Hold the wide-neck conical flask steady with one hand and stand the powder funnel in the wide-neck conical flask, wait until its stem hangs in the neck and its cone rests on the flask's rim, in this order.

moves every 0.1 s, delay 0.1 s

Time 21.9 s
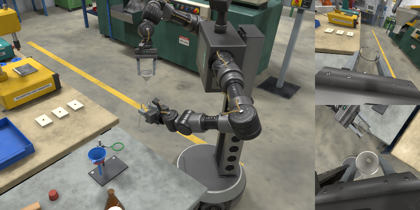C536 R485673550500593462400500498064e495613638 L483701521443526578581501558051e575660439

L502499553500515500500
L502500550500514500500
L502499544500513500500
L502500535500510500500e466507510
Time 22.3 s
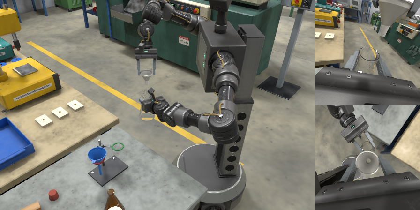C536 R485673550500593462400500498064e495613638 L483701543462526589592501540051e557666441

L502499525500507500500
L502499517500505500500
L501499508
hold
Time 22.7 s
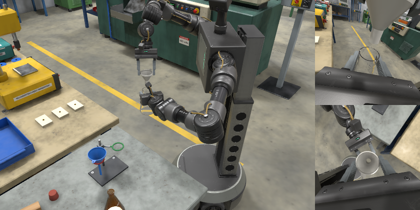C536 R485673551500593462400500498064e496613638 L484701555472526593596500528051e546669445

hold
R500507500
R500514500
R500523500 L500500501
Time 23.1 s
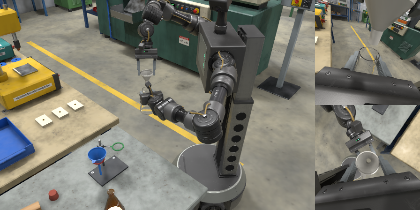C536 R485674550500593462400500498064e495614638 L484701555473526593596500528051e546669445

R500528500
R500528501
R500524501500500499500
R500517500
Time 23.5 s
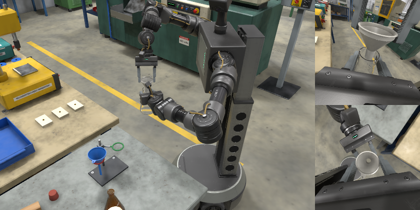C536 R485685550500593462400500498064e492621638 L484701555473526593596500528051e545669445

R500513500
R500509501
R501506501
hold
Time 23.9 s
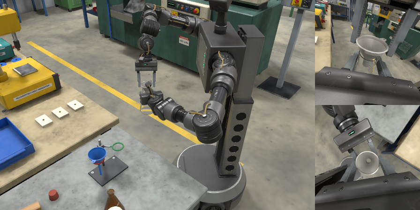C536 R485691550501593462400500498064e490625638 L484701555473526593596500528051e545669445

hold
R500500500
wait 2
R500499500500500500514
hold
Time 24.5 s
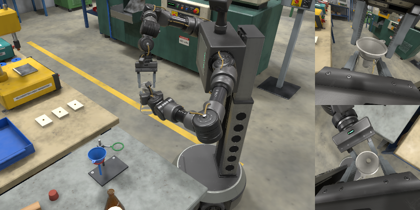C536 R485692550501593462400501498064e490625638 L484701555473526593596500528051e545669445

hold
hold
R500497502500500500503
R500490505
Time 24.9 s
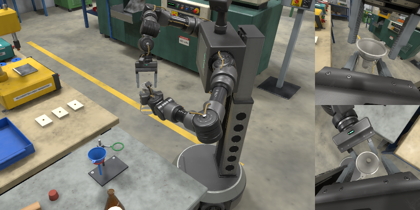C536 R485691550501593462400501498081e490625638 L484701555473526593596500528051e545669445

R500481510500500500506
R500473516
R500469524500500500503
R499468532
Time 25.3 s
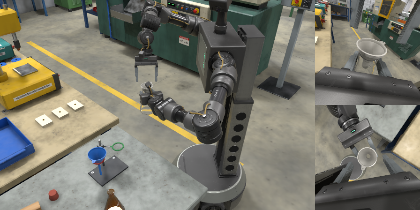C536 R485683555501593462400500498090e491621642 L484701555473526593596500528051e545669445

R499472535
R499477532e505481530
R500483524e507481523
R500488517
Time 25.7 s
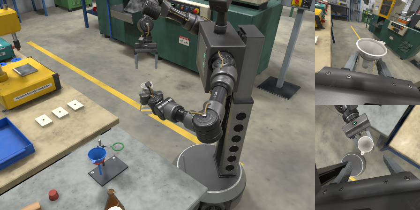C536 R485672568501593462400500498090e492613655 L484701556473526593596500528051e545669445

R500493509501500500503
R500497504
hold
R500500500
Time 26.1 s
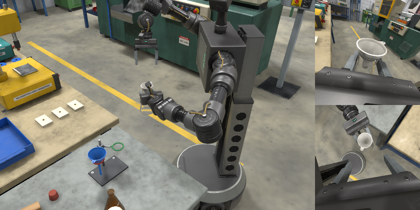C536 R485670572501593463400500498093e494610659 L484701555473526593596500528051e545669445

hold
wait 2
L500500492500498500500
L500500483500495500500
L500499471500492500500
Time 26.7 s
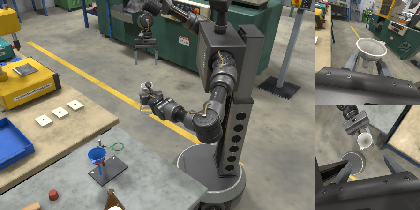C536 R484670572501593463400500498093e494609659 L484701555472526592596500529051e546669445

L499499462500489500500
L498499453500487500500
L498499446500485500500
L498499443500484500500
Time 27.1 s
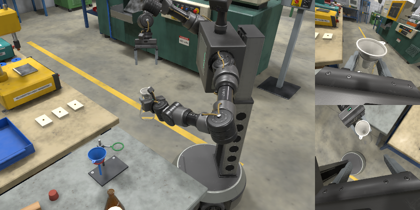C536 R485670572501593463400500498093e494610659 L483701540459526587590500543051e560665440

L499500443500484500500
L499500443500484500500
L498500443500484500500
L498500442500484500500e534487501
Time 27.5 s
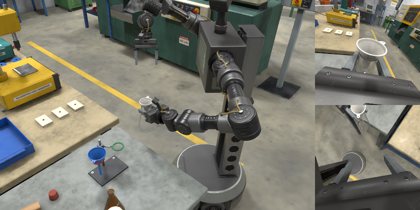C536 R485670572501593463400500498093e494610659 L483701516440526576579500562051e578658438

L499499442500484500500e530491503
L499499443500484501500
L499500443500484500500
L499500442500483500500
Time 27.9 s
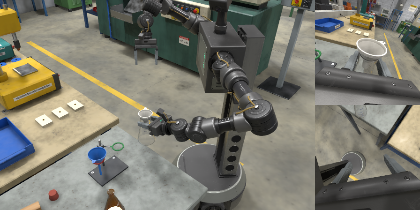C536 R485670572501593463400500498093e494610659 L482701492425526560562500578051e591654439

R500500501 L499500442500483500500
L498500443500484500500
L496502445500484500500e509500502
L491507454500486500500
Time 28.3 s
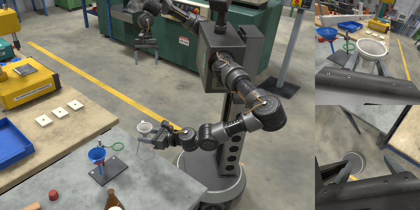C536 R485670572501593463400500498093e494610659 L481701467413526541543500590051e598650441

L486513462500488501500
L485519475500491500500
L488521486500494500500
L493518495
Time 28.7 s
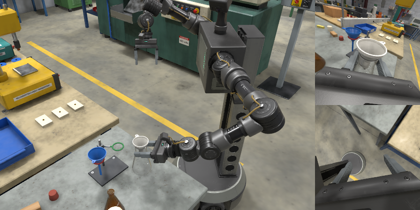C536 R485670572501593463400500498093e494610659 L477706451407526526527500596051e595653440

L498514499
L501510501
L501507501
hold
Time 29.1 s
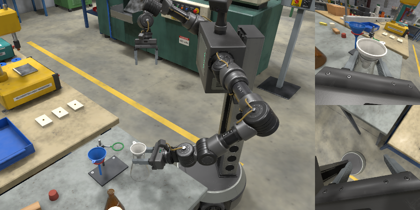C536 R485670572501593463400500498093e494610659 L475713450406526524525500597051e590656439

L500501500
hold
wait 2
L500500501500500500521
hold
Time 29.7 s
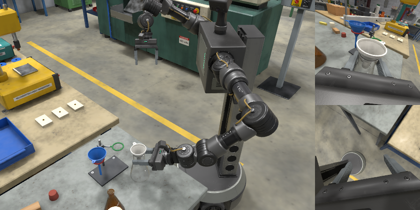C536 R485670572501593463400500498093e494610659 L475714450406526524525500597051e590656439

hold
L500500500
hold
hold
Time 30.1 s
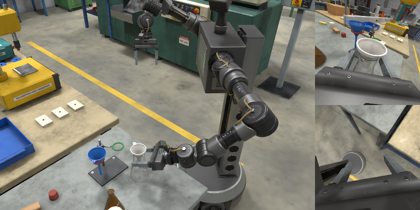C536 R485670572501593463400500498093e494610659 L475714450406526524525500597072e590656439

L504499499500500500504
L511497498
L522493495500500500508
L532489493
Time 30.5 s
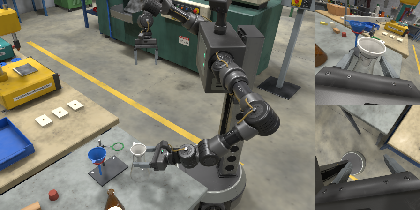C536 R484670572501593463400500498093e494610659 L478713449406526524525500597082e591655439

L540483491500500500504e538485509
L542477490e543481513
L540475490
L533478492
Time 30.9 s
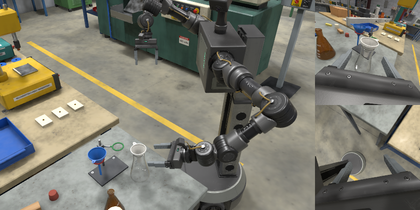C536 R485670572501593463400500498093e494610659 L494705445406526523524500597088e606649443

L525481494
L517486496
L510492498500500500503
L504497499
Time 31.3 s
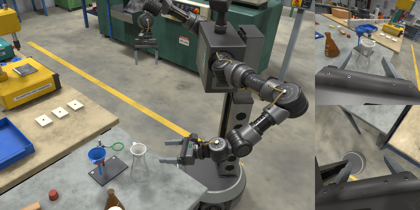C536 R485670572501593463400500498093e494610659 L504698443406526523524500597088e616642448

hold
hold
hold
hold
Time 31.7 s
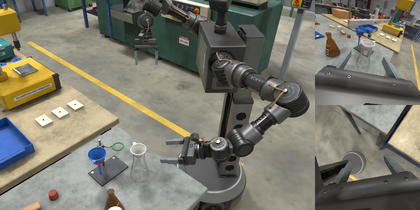C536 R485670572501593463400500498093e494610659 L504698442406526523524500597091e617641448

hold
hold
hold
hold
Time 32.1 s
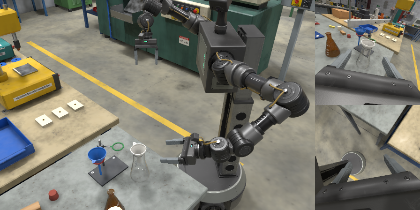C536 R485670572501593463400500498093e494610659 L504698442406526523524500597091e617641448

hold
hold
hold
hold
